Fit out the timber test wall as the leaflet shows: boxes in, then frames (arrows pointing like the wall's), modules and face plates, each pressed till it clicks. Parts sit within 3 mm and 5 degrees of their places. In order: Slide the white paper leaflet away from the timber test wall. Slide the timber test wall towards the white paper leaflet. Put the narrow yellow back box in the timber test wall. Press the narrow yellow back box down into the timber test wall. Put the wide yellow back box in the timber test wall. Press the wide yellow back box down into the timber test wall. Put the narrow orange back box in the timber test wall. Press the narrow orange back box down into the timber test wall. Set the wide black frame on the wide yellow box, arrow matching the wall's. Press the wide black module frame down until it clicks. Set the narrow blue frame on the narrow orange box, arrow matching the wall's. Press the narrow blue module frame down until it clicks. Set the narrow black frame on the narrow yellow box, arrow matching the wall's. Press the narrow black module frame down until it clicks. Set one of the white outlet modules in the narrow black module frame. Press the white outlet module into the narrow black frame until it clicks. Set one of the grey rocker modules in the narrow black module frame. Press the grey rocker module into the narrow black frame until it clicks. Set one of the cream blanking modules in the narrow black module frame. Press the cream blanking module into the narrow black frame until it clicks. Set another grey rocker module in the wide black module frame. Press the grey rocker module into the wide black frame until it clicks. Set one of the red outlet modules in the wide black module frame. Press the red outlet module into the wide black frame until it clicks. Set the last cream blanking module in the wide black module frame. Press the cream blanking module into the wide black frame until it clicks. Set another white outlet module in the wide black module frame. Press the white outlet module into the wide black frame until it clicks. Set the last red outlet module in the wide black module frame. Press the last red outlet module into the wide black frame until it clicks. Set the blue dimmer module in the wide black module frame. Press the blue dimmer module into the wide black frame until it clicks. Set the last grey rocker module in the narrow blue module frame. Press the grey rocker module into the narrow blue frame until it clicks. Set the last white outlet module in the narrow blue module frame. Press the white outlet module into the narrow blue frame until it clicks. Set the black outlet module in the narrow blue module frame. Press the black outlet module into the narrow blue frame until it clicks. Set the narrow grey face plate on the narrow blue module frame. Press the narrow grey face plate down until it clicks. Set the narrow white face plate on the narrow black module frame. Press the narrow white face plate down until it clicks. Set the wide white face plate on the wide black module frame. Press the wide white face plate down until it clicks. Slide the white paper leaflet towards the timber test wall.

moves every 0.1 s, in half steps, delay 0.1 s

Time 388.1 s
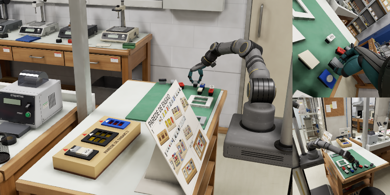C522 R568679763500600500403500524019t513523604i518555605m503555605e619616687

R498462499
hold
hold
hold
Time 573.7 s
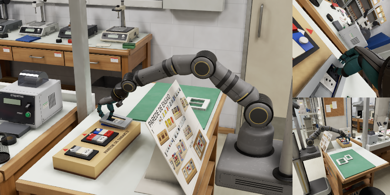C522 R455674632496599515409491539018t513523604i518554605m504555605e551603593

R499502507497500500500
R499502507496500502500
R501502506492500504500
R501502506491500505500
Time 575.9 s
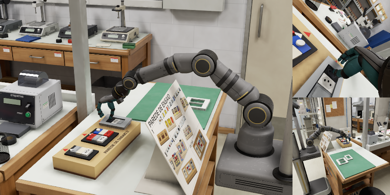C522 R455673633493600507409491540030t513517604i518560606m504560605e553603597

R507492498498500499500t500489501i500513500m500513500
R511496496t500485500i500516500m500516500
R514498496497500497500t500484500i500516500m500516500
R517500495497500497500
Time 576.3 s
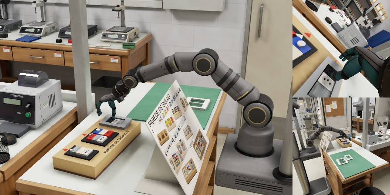C522 R456672632494600506409492540062t513502605i518578606m503577605e554602597

R519498495497500497500
R521500494495500496500
R521500494
R522500492497500495500
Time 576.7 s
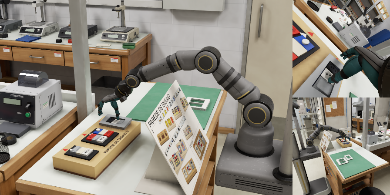C522 R459672631495600504409494540074t513496605i518583606m503582605e555600597

R520498491497500495500
R522500492
R519498492495500496500
R519500495
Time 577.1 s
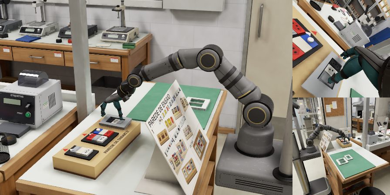C522 R462672630498600502409497540074t513496605i518583606m503583605e558598596

R517500495495500496500
R515500497
R513498497
hold
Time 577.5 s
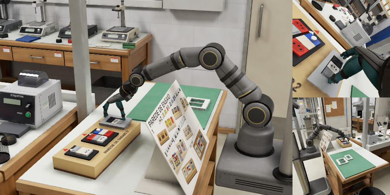C522 R465672629499600501409499540074t513496605i518583606m503583605e559597596

hold
R503500500
hold
hold
hold
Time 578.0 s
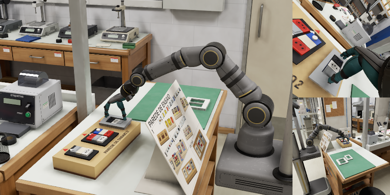C522 R466672628500600500409499540074t513496605i518583606m503583605e560596596

R497504495511502493500
R495510491523502488500
R495512491523502488500
R497512495
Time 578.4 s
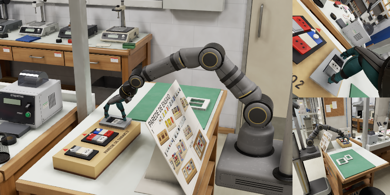C522 R465673628503600507409500541074t513496605i518583606m503583605e558596594

R500508500
R502506504
Rt500505501i500498500m500498500
R503504505t500511501i500494501m500496500
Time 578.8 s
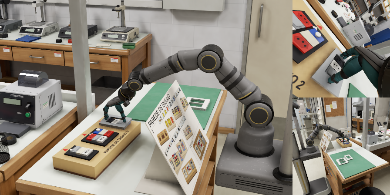C522 R465674627505599511409500541074t513496605i518583606m503583605e556597591

R503502505t500517501i499490501m500494500
R505500507t500496499i500502499m500502500
Rt500490498
Rt499488498i500507498
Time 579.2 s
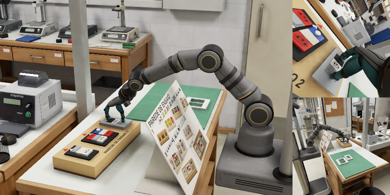C522 R466674628505599511409500541064t513503606i518579606m503580605e557597591

R502500504t500495499i500504499
Rt500499500i500501500
R500498503
hold
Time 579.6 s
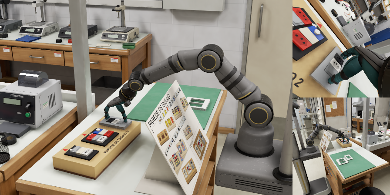C522 R466674629506599511409500541075t513495604i518584605m503583605e557597591

R498500499i500499500
R500500497
hold
R503500500
hold
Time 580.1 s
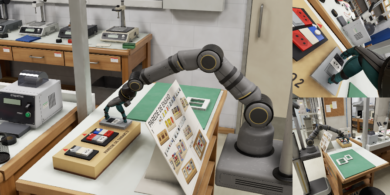C522 R466674628506599511409500541074t513496604i518582605m503583605e557597591

R503500503
hold
R500498503
R499494502
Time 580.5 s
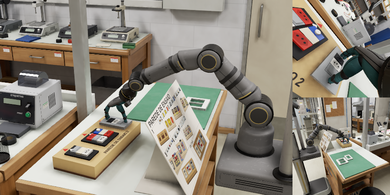C522 R466675628505599511409500541074t513496604i518583605m503583605e557597591

R499490502
R500490500
hold
hold
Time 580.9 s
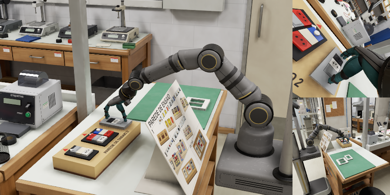C522 R466673628505599511409500541074t513496604i518583605m503583605e557597591

hold
R499508502488498505500
R497516503477498509500
R499524504477498509500
R499524504
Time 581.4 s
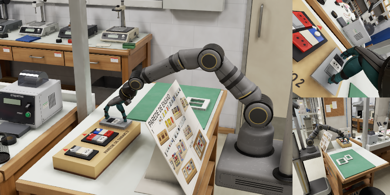C522 R466675628502600504409500541074t513495604i518583605m503583605e558597595

R502526501495500503500t500501500
R500530500
R502532501
R502532501t500502501
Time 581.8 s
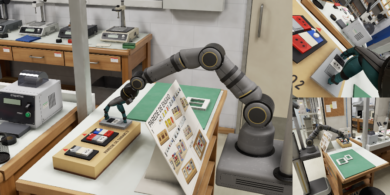C522 R465675628499600501409498541075t512494604i518583605m503582604e558597596

R502532501t500503501m500502502
Rt500504501
hold
Rt501504501
Rt501505501m501503502
hold
R503520500t501503501i500502500m501507502
R502500501498500496500
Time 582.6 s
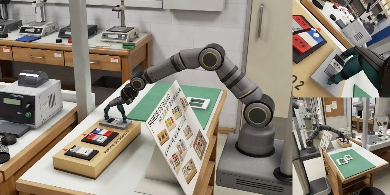C522 R465675628498600501409498541075t513495604i518583605m504582605e558597596

R508482509498502496500t501502501m500508501
R515466523498506496500
R536464548498514499500t500505500i500493501m499494500
R562476579500526500500t499510499i500487500m500489499
